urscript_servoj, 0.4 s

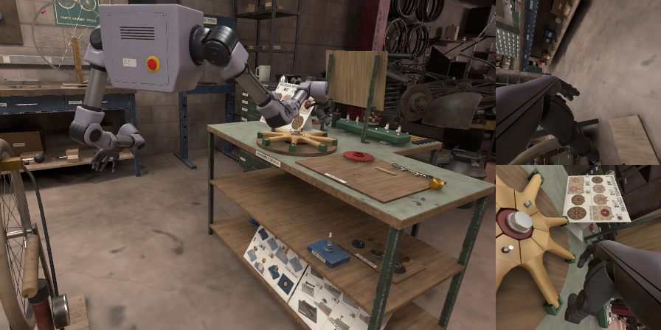R joints 33 29 75 23 -63 -37, 643 -541 921, 18 -43 -88, 94 35 2, 32, tips 15 13 112, 24 78 111, 5 43 75, -11 40 66, -27 38 59. L joints -20 12 95 -24 -95 69, 188 445 667, -52 1 -85, -22 -97 12, 96, tips 15 12 123, 26 -105 124, 5 -106 125, -16 -106 122, -40 -102 103. Torso joints 433. Base. Camera -958 -661 1232, 90 29 -33, 32 -95 4
servoj([0.5713, 0.5078, 1.3079, 0.4050, -1.1032, -0.6459]) # right
rq_move(169) # right
set_thumb([0.015, 0.013, 0.112]) # right
set_index([0.024, 0.078, 0.111]) # right
set_middle([0.005, 0.043, 0.075]) # right
set_ring([-0.011, 0.040, 0.066]) # right
set_little([-0.027, 0.038, 0.059]) # right
servoj([-0.3466, 0.2103, 1.6537, -0.4232, -1.6590, 1.2095]) # left
rq_move(0) # left
set_thumb([0.015, 0.012, 0.123]) # left
set_index([0.026, -0.105, 0.124]) # left
set_middle([0.005, -0.106, 0.125]) # left
set_ring([-0.016, -0.106, 0.122]) # left
set_little([-0.040, -0.102, 0.103]) # left
set_torso([0.433])
set_base([0.000, 0.000, 0.0000])

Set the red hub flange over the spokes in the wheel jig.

servoj([0.5444, 0.5436, 1.3150, 0.2738, -1.1592, -0.3121]) # right
rq_move(177) # right
set_thumb([0.016, 0.015, 0.109]) # right
set_index([0.023, 0.078, 0.110]) # right
set_middle([0.005, 0.043, 0.074]) # right
set_little([-0.027, 0.038, 0.060]) # right
set_base([0.000, 0.000, -0.0001])
